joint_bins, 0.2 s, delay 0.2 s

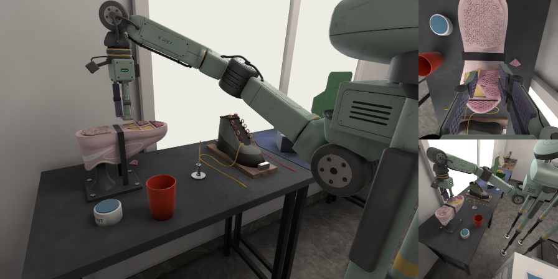R joints -3 114 -77 62 -74 112 -21, 692 352 228, 1 0 -100, 100 3 1, 35. Torso joints 540. Base. Camera 15 479 383, 80 -50 -34, -52 -85 3

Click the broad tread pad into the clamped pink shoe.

129 126 128 129 127 128 115 55 128 128 128 128
